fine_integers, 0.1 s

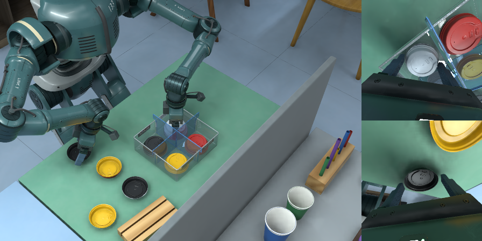R 248 -252 804, -26 -27 -93, 70 -71 1, 95. L 427 43 812, 0 0 -100, 64 -77 0, 85. Base. Camera 1116 -802 2072, -41 52 -75, 76 65 3
24819,-25232,80358,27213,11092,-5287,9476,42672,4270,81161,29509,10745,-1,8521,0,0,0

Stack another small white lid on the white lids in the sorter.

24814,-25230,80346,27213,11091,-5288,8138,42676,4280,81153,29503,10738,5,9735,-10,2,0
